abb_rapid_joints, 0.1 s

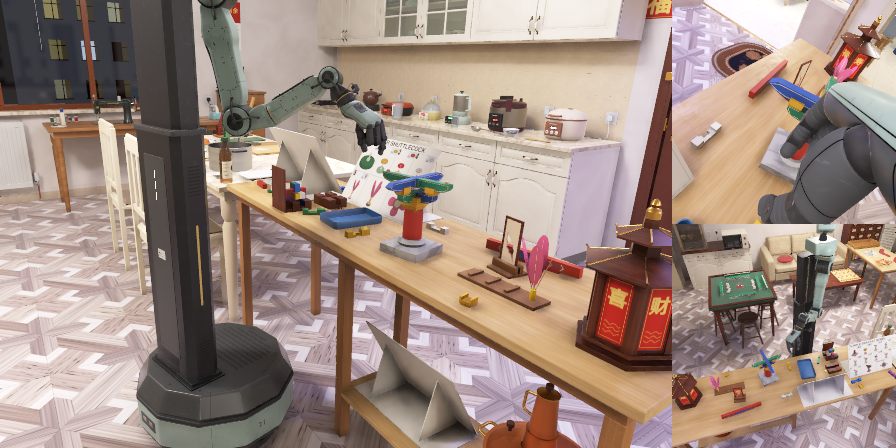R joints 55 3 118 -10 -83 37, 367 -429 288, 25 0 -97, 0 -100 0, 29, tips 19 23 149, 20 90 150, 8 52 90, -13 48 80. Torso joints 830. Base. Camera -911 -1475 556, 69 65 -31, 69 -72 2
MoveAbsJ [55.3,3.3,118.1,-10.5,-83.4,37.2], vmax, fine, tool0;
g_MoveTo 28.6;
Set_thumb [19.4,23.0,148.8];
Set_index [19.6,89.6,149.9];
Set_middle [8.3,52.0,89.5];
Set_ring [-12.9,48.2,79.5];
Set_torso [830.0];
Set_base [0.0,0.0,0.0];

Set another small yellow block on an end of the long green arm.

MoveAbsJ [55.1,3.3,118.2,-10.7,-83.5,37.3], vmax, fine, tool0;
g_MoveTo 28.8;
Set_thumb [19.3,23.0,148.7];
Set_index [19.5,89.4,149.9];
Set_middle [8.2,52.0,89.7];
Set_ring [-12.9,48.2,79.6];
Set_base [49.0,0.0,0.0];
